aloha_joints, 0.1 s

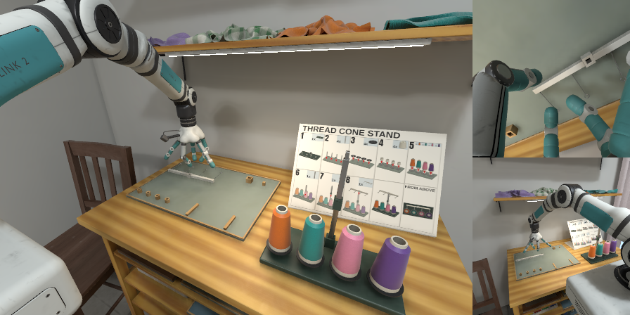R joints -15 61 61 -2 58 15, 731 176 114, 1 -3 -100, 100 2 1, 41, tips 0 -30 146, 112 -37 129, 16 22 146, -16 22 147, -111 -36 131. Torso joints 743. Base. Camera 106 -348 490, 80 42 -42, 45 -89 -3
[-0.266, 1.062, 1.069, -0.035, 1.007, 0.260, 0.26, 0.000, -0.030, 0.146, 0.112, -0.037, 0.129, 0.016, 0.022, 0.146, -0.016, 0.022, 0.147, -0.111, -0.036, 0.131, 0.743, 0.000, 0.000, 0.000]

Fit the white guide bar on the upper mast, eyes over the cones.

[-0.305, 1.209, 0.843, -0.006, 1.084, 0.298, 0.25, 0.000, -0.028, 0.146, 0.112, -0.036, 0.130, 0.015, 0.022, 0.146, -0.016, 0.022, 0.146, -0.112, -0.036, 0.129, 0.743, 0.000, 0.000, 0.000]
